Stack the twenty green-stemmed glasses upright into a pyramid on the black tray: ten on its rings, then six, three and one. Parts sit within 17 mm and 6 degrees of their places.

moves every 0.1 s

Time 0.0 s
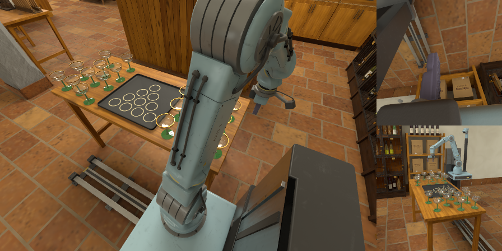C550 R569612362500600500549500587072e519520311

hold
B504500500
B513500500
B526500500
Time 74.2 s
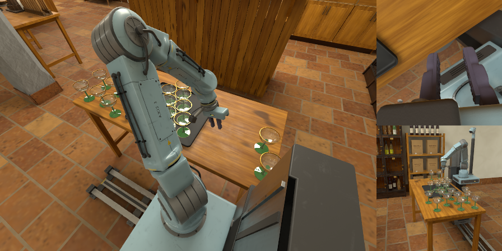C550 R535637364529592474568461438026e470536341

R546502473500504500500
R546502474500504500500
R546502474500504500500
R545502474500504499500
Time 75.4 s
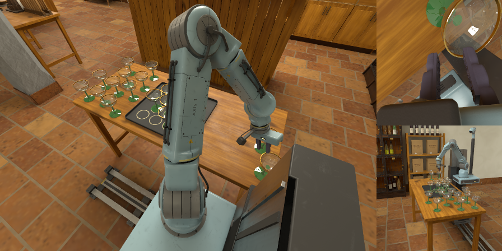C550 R578641339526592471560461431026e506536348

hold
hold
R502510498
R505520495
R507526494
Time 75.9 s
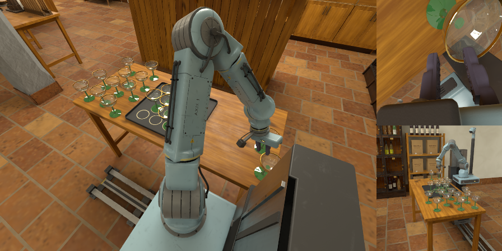C550 R579646338526592470560461430026e510538350

R508526493
R508522492
R507514492
R504506496
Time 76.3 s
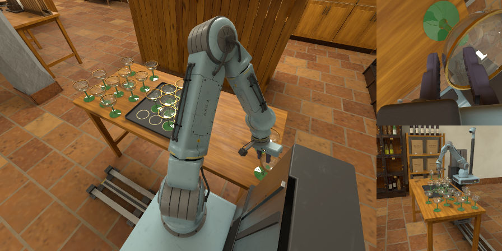C550 R582655335526592471560461431026e518543354

R501502499
hold
hold
R500501499
R499501499
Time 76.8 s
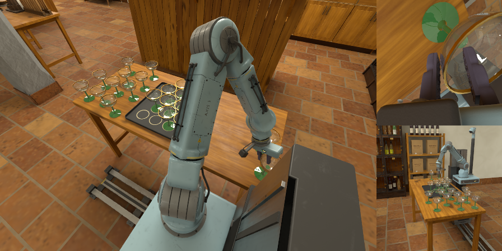C550 R582656334526592471560461430026e519543354

hold
R499500500
hold
hold
R500500500500500500474
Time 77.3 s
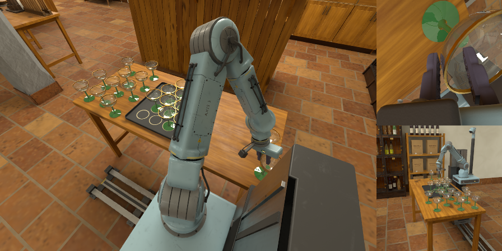C550 R582656334526592471560461430026e519543354

hold
hold
hold
hold
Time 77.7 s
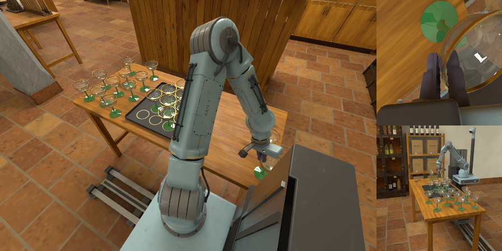C550 R582656334526592470560461431008e519543354

hold
R499499501
R493491504
R486481508501499500500
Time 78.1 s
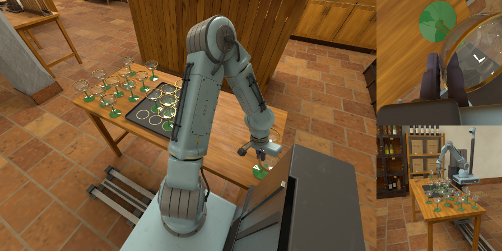C550 R580653335526592471560461431007e517542353

R474474515500498500500e459487493
R465473521e448488492
R458474525500498500500e446489489
R457476525500497500500e449490485
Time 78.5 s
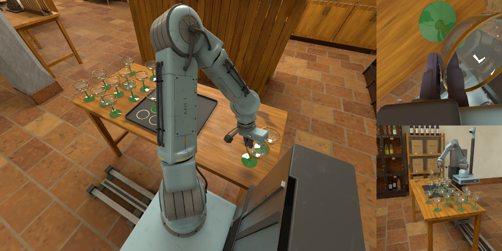C550 R564641345527592472562461432007e497537349

R456479525499497500500
R456480526499497500500
R457482526500497500500
R456482526500497500500
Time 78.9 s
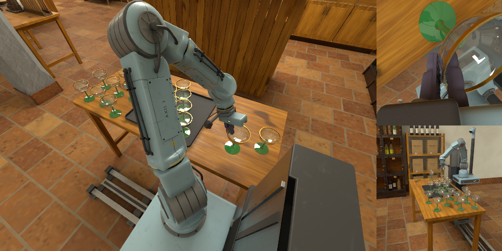C550 R545633356529592473565461435007e477533341

R454483526500496501500
R455484526500496501500
R455485526499497500500
R454485527499497500500
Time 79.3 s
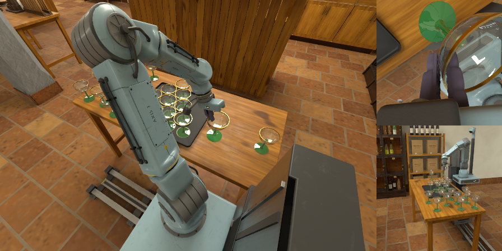C550 R524625368530592474569460439007e464532332

R454486526500496500500e477505488
R454487526500496500500
R454488526500496500500
R454489526500497500500
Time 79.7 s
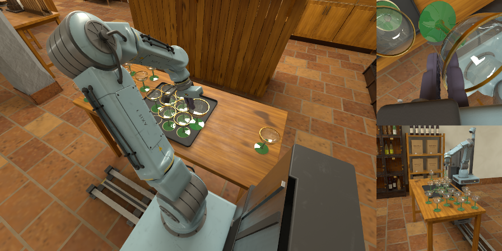C550 R504619379531592476572460443007e455534327

R452490527500497500500
R452491527500496500500
R452492526500496500500
R452493526500496500500e482515507
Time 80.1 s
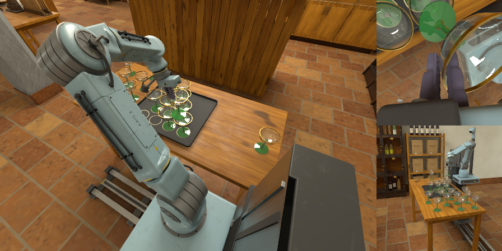C550 R482616391533592477575460447007e448539328

R452495527500497500500e481518510
R452498526500497500500e484519512
R453501527500497500500e485522515
R453505527500497500500
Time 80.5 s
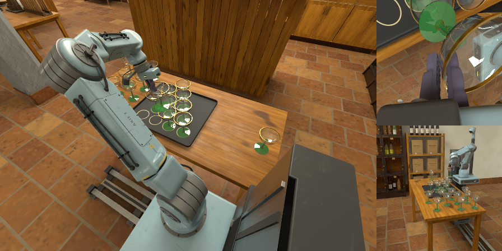C550 R461615402534592479577460450007e440547333

R455511527500497500500
R461517525500497500500
R472526522500497500500
R483534518
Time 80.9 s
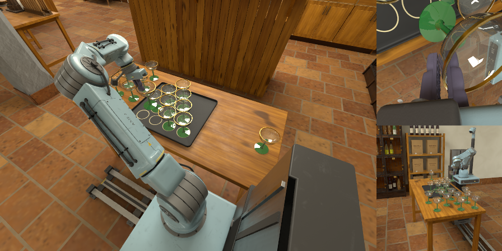C550 R446623411535591480579459454007e435560341

R495543512500498501500
R505548508500498500500
R509543504e491521507
R509533501
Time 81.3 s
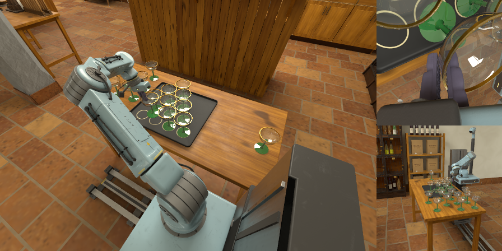C550 R446642415535591480580460456007e431570347

R505517500501500500500
hold
hold
hold
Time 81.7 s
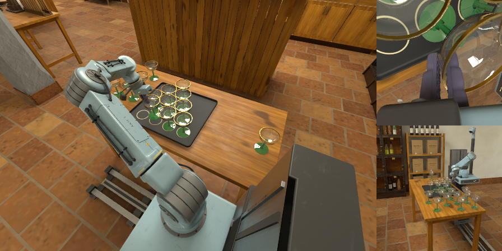C550 R448647415535592481580460455007e430572347

R500505499498500500500
R500512498
R500516499498500499500
R500515499
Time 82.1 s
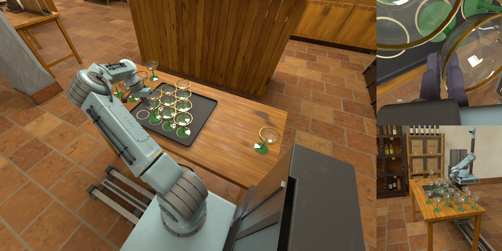C550 R448652415535591479580459456007e430575349

R500512500
R500508500
hold
hold
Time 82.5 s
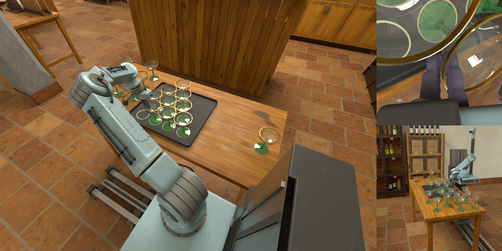C550 R448655415536591479580459456007e429577350

hold
R500500499500500500519
hold
hold
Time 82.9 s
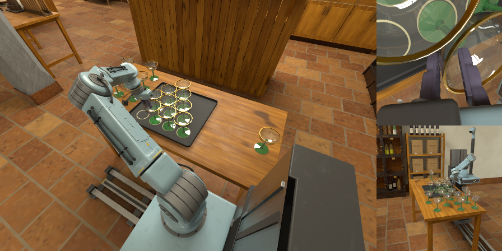C550 R448655414535591479580459456026e429577349

hold
hold
hold
R496495502
R490485505
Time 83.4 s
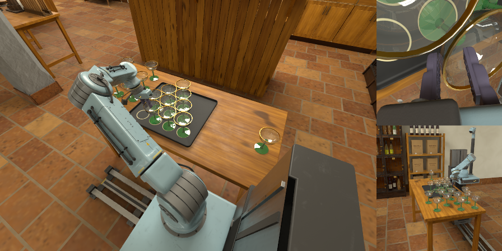C550 R446653415536591479580459456027e429577349

R488475507
R489470507
R499472503
R515478496
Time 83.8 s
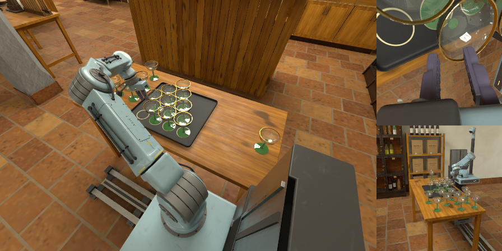C550 R444641417536591479580459456026e432573349

R531484490
R541489486e508478490
R547493485e509479490
R549495484e512479493
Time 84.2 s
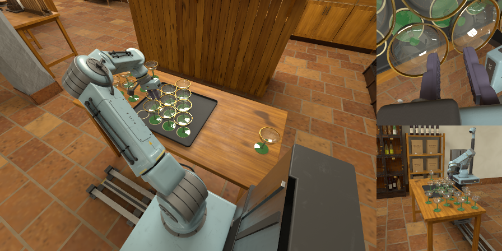C550 R463636411535591479580459456027e436563345

R549496484500500500500e513480495
R550497483e514482496
R550498483e515484498
R550499483501500500500e517484499
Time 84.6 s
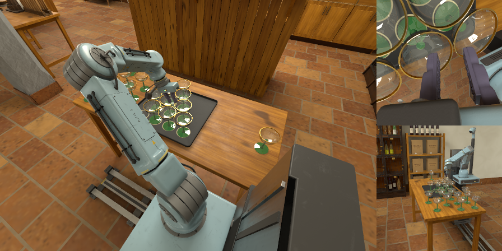C550 R485635403535591479580459456027e442555344

R549499483e518485501
R548499483e518488502
R549500483e520489504
R549500483500500500500e522489505
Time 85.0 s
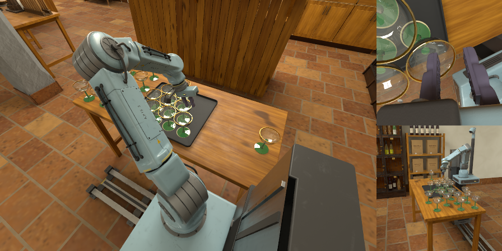C550 R506635396535592480580460456027e450548345

R549500483e523490506
R550501483e524491507
R548501483501500500500e525492508
R548501483
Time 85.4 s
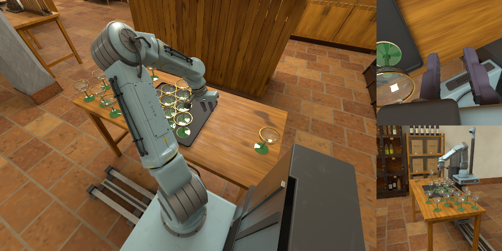C550 R525636389534592480581460456027e461544348

R549501483
R550502483
R549502484
R549502484
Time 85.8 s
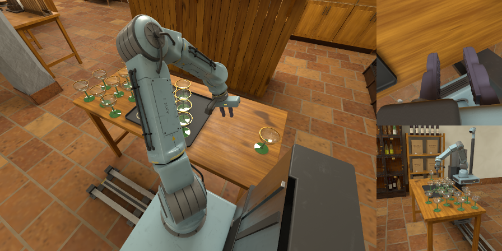C550 R550637381534592480581460456027e475542352

R549502484501500500500
R549503484
R548503484
R549505484
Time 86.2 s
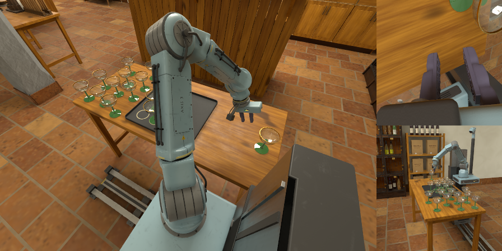C550 R569638374534592481581461456027e492542355

R544506485
R532508489
R520507493
R509504498
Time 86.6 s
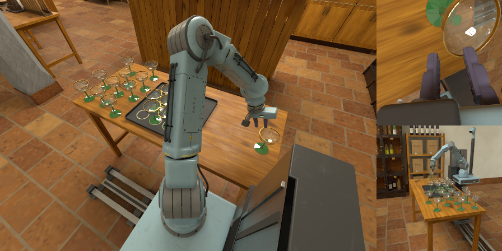C550 R584641369534592481581461456027e505544357

hold
hold
hold
R502509499
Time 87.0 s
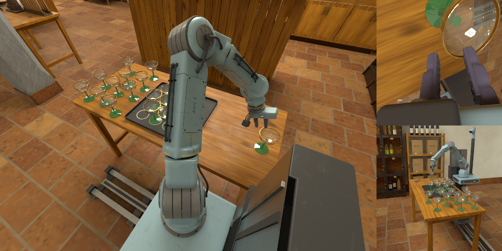C550 R584641369534592481581461456027e505544357

R505519497
R508526496
R509527495
R509523495
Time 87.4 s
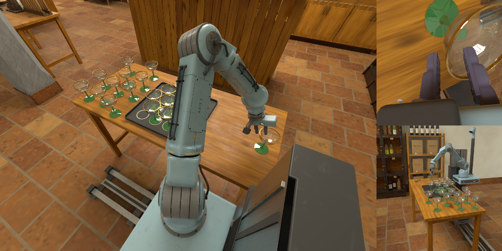C550 R587651367534592481581461456027e511549361

R508515496
R505507498
R502502499
hold
hold
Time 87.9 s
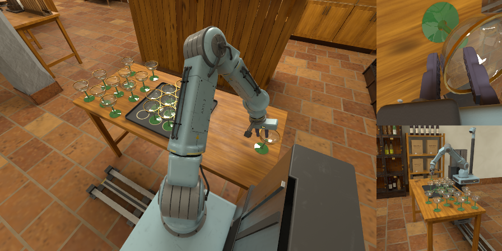C550 R589656366534592481581461456027e515551362

R500500500500500500473
hold
hold
hold
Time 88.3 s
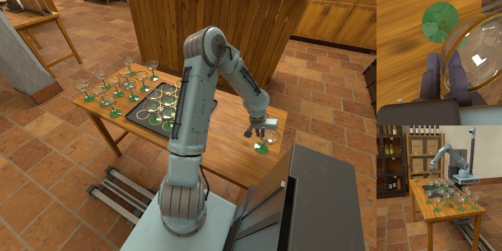C550 R589656366534592481581461456010e515551362

hold
hold
R498499501e496500501
R492491503e488496498
